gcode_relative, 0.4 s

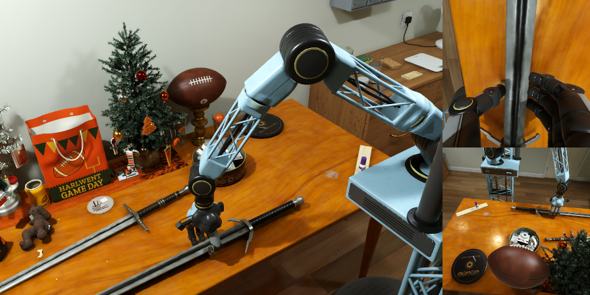R 395 599 38, 1 0 -100, 100 0 1, 40, tips 0 -32 175, 30 31 178, 0 31 178, -30 31 178. Camera -438 1012 1060, 71 -41 -57, -52 -85 -3

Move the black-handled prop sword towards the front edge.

G91 G1 X-1.9 Y0.8 Z-13.3 A0.0 B0.0 C0.0 S24.9
